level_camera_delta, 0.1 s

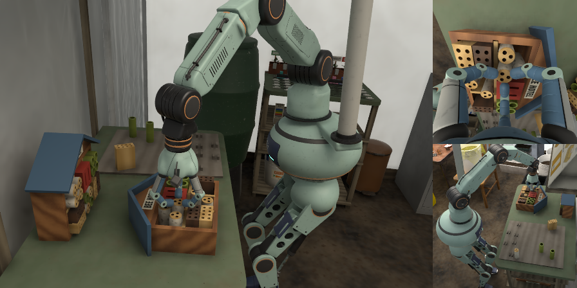R -60 480 677, 1 100 0, -89 1 45, 23, tips 0 -21 133, 17 8 132, -16 9 132. Base. Camera 581, 3 43 90, 100 -7 0

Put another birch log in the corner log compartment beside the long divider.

R501509500500500500485t500502499i497498499m502499499 B500500500
